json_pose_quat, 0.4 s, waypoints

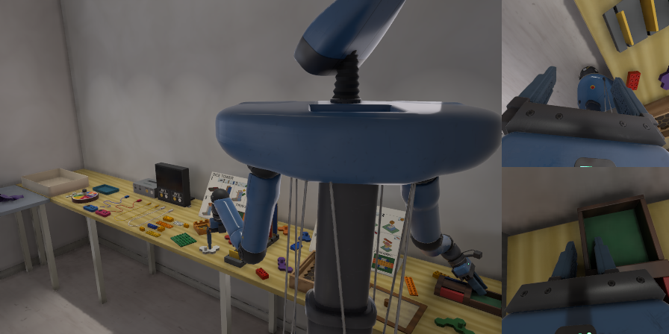R 412 -623 31, -34 -62 -70, -87 49 0, 32. L 418 448 155, 3 1 -100, 37 -93 0, 94. Base. Camera -909 110 881, 95 15 -26, 15 -99 -1
{"right": {"position": [0.412, -0.623, 0.031], "rotation": [0.331, 0.468, -0.796, 0.195], "gripper": 0.032}, "left": {"position": [0.418, 0.448, 0.155], "rotation": [0.002, -0.982, -0.187, -0.016], "gripper": 0.094}, "base": [0.000, 0.000, 0.000]}

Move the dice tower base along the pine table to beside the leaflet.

{"right": {"position": [0.413, -0.623, 0.031], "rotation": [0.328, 0.475, -0.793, 0.196], "gripper": 0.002}, "left": {"position": [0.418, 0.448, 0.154]}, "base": [0.000, 0.001, 0.000]}
